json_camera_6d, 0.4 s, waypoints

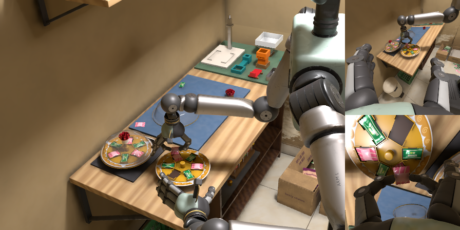R 10 145 1785, 7 81 58, -100 2 9, 27, tips 0 -24 129, 23 90 138, 0 21 130, -23 91 138. L 40 205 1241, -11 -37 92, 97 16 18, 126, tips 0 76 145, 23 -74 147, 0 -74 147, -23 -74 147. Camera 1230, -8 -82 -57
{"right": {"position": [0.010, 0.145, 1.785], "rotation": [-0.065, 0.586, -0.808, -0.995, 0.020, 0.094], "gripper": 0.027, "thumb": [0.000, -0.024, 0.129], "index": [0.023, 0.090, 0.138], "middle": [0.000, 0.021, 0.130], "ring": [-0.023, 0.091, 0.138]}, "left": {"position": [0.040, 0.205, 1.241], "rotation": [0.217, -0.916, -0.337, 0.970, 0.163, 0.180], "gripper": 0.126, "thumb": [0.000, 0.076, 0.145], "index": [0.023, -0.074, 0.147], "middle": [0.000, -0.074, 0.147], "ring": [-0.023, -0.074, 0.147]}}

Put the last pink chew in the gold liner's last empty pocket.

{"right": {"position": [0.005, 0.198, 1.735], "rotation": [-0.514, 0.534, -0.671, -0.856, -0.273, 0.439], "gripper": 0.013, "thumb": [0.000, -0.022, 0.128], "index": [0.023, 0.091, 0.138], "middle": [0.000, 0.018, 0.129], "ring": [-0.023, 0.091, 0.138]}, "left": {"position": [0.040, 0.204, 1.242], "rotation": [0.217, -0.916, -0.337, 0.970, 0.163, 0.181], "gripper": 0.126, "thumb": [0.000, 0.076, 0.145], "index": [0.023, -0.074, 0.147], "middle": [0.000, -0.074, 0.147], "ring": [-0.023, -0.074, 0.147]}}
